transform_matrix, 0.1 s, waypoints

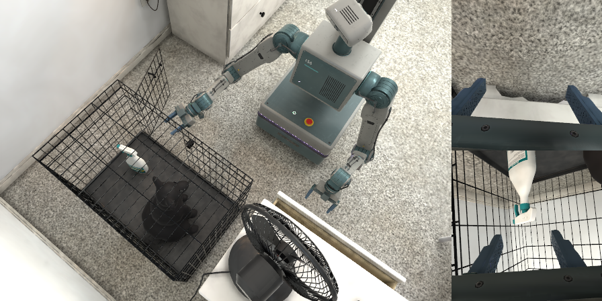R 661 -484 319, 82 -38 -42, 42 91 1, 66. L 509 306 201, 44 0 -90, 0 100 0, 110. Camera 1099 132 1742, -32 -21 -92, -60 80 3
right matrix: -0.380 0.424 0.822 0.661 0.184 0.905 -0.382 -0.484 -0.906 0.006 -0.422 0.319; gripper: 0.066
left matrix: -0.900 -0.002 0.436 0.509 -0.004 1.000 -0.003 0.306 -0.436 -0.004 -0.900 0.201; gripper: 0.110

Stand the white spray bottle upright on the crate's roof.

right matrix: -0.384 0.427 0.818 0.714 0.181 0.904 -0.387 -0.511 -0.905 -0.001 -0.424 0.287; gripper: 0.063
left matrix: -0.900 -0.002 0.435 0.510 -0.004 1.000 -0.003 0.306 -0.435 -0.004 -0.900 0.201
